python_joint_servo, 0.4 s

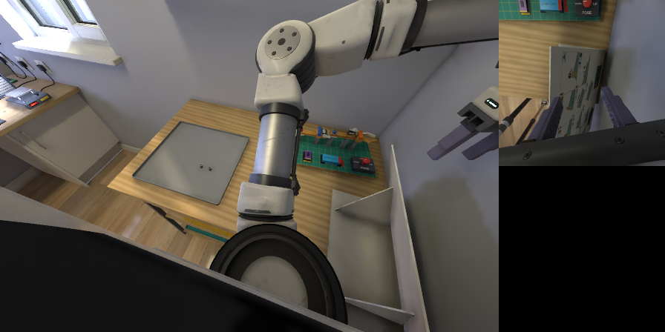R joints -16 117 68 101 59 104 -112, 561 -287 329, 1 0 -100, 32 -95 0, 60. Torso joints 640. Base. Head 18 54. Camera 239 23 572, 56 18 -81, 31 -95 0
arm.servo_j([-0.287, 2.042, 1.184, 1.758, 1.029, 1.822, -1.956])
arm.gripper.move(0.060)
torso.move(0.640)
base.move(0.000, 0.000, 0.000)
head.move(0.319, 0.943)

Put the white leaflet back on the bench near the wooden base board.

arm.servo_j([-0.286, 2.004, 1.160, 1.859, 1.026, 1.798, -2.002])
